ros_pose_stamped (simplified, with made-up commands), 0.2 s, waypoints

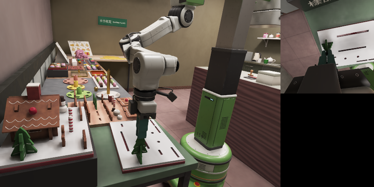R 715 437 106, 0 0 -100, -9 -100 0, 7. Base. Camera 927 888 404, -38 -87 -31, -92 38 7
pose: {position: {x: 0.7152, y: 0.4367, z: 0.1059}, orientation: {x: -0.999, y: 0.043, z: -0.001, w: 0.001}}
gripper: {position: 0.0069}
base: {forward: 0.0000, left: 0.0000, turn_left: 0.000}

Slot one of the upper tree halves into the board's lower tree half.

pose: {position: {x: 0.7153, y: 0.4370, z: 0.0999}, orientation: {x: -0.999, y: 0.043, z: -0.001, w: 0.001}}
gripper: {position: 0.0079}
